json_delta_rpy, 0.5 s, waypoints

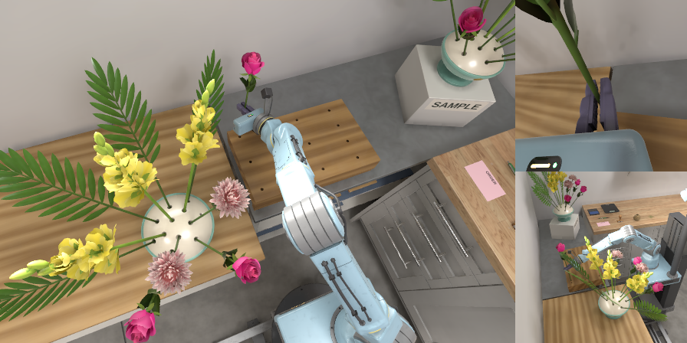R 782 103 994, 92 29 -27, 25 -95 -17, 5. Base. Camera 269 315 1793, 34 -20 -92, -36 -93 7

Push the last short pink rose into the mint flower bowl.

{"arm": {"position": {"x": -175.4, "y": 87.7, "z": 34.1}, "rotation": {"roll": 17.6, "pitch": -8.9, "yaw": 15.9}, "grip": 0.09}, "base": {"forward": 0.0, "left": -0.1, "turn_left": 0.0}}
